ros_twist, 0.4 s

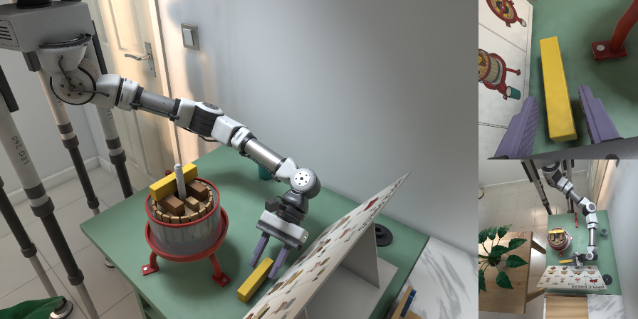R 824 -74 26, -14 -78 -62, -99 17 1, 42. Base. Camera 1012 -516 646, -40 73 -55, 88 47 -2

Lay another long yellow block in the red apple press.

twist: {linear: {x: 0.000, y: -0.001, z: -0.001}, angular: {x: 0.00, y: 0.00, z: 0.00}}
gripper: {position: 0.011}
cmd_vel: {linear: {x: 0.000, y: 0.000}, angular: {z: 0.000}}
